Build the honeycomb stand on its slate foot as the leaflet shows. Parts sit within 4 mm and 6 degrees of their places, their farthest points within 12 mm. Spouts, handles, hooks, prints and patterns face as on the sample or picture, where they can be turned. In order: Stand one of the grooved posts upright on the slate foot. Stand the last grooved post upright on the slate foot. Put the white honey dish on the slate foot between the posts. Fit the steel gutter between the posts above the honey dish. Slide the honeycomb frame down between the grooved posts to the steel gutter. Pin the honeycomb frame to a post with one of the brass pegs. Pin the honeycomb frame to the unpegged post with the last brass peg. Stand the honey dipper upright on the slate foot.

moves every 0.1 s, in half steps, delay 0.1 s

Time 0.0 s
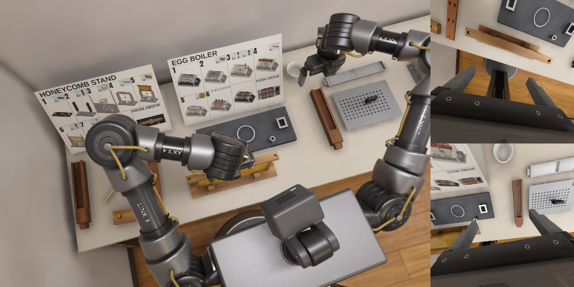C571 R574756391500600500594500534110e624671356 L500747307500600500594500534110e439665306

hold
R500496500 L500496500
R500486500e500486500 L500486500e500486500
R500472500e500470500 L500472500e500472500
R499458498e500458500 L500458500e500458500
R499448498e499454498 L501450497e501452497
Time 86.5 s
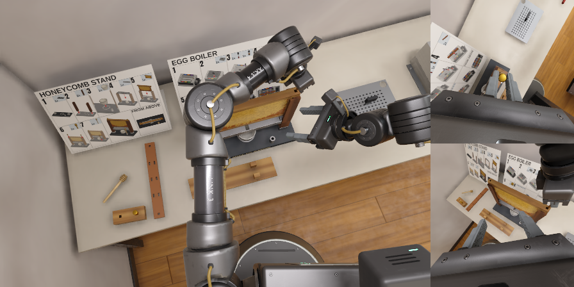C571 R543706330439572534550500587070e645655317 L554731374530594518551501414016e488661320

hold
L497500499
L497500499
hold
hold
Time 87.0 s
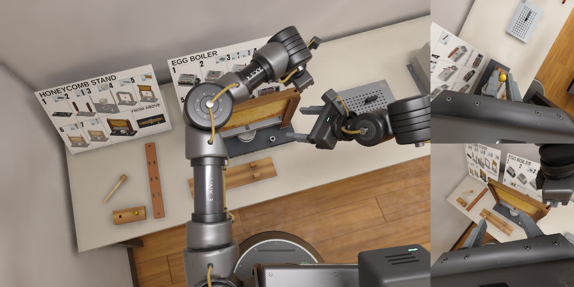C571 R543706330439572534550500587070e645655317 L554731374530594518551501414016e488661320

L499498498
hold
L499500498
L502506499
L502510499
L500510500
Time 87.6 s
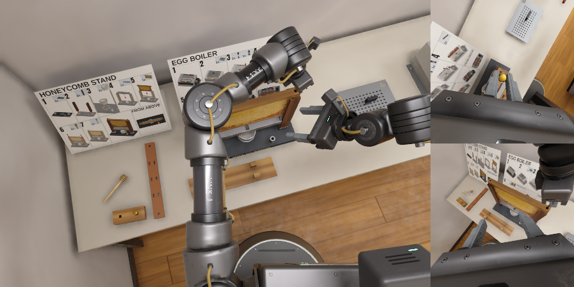C571 R543706330439572534550500587070e645655317 L554732374530594518551501414016e488662320

L499510498
L499512498
L502512499
L502510499
L502510499
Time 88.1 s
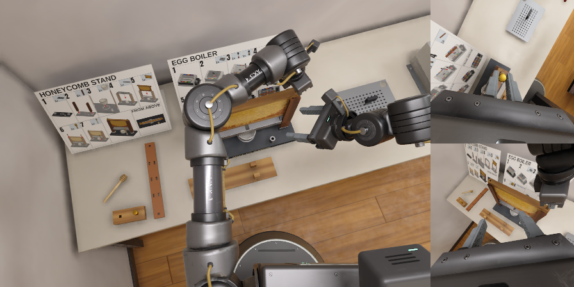C571 R543706330439572534550500587070e645655317 L554735374530594518551501414016e488664321

L502512499
L500512500
L500512500
L500510500
L500510500
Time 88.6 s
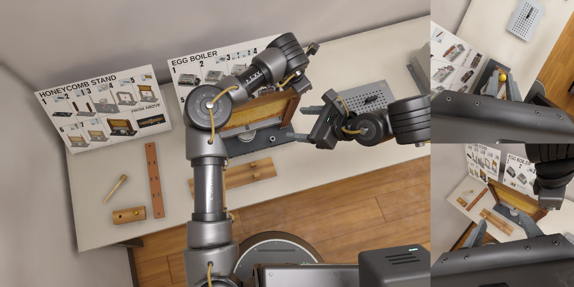C571 R543706330439572534550500587070e645655317 L554738374530594518551501414016e488666321

L500512500
L500518500
L500518500
L500516500
L500516500
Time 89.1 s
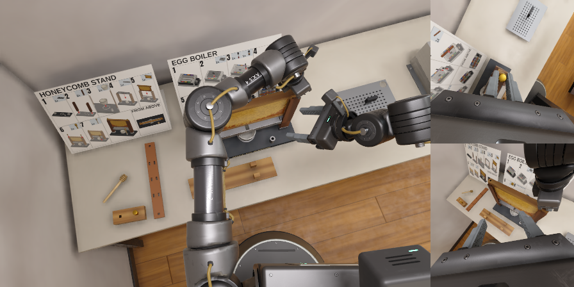C571 R543706330439572534550500587070e645655317 L554741374530594519551501414016e487668321

L500518500
L500518500
L500518500
L500516500
hold
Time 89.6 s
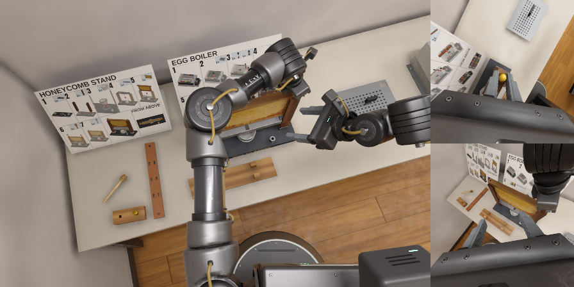C571 R543706330439572535550500587070e645655317 L554743374530593519551501414016e487669321

L498514501
hold
hold
L499502503500500500500
hold
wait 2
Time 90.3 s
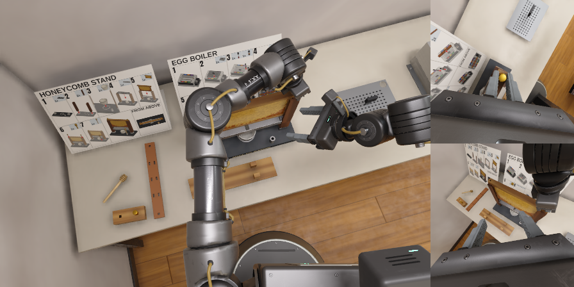C571 R543706330439572534550500587070e645656317 L554743374530593519551501414016e487669321

hold
L500500500
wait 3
L500500500500500500512
hold
hold
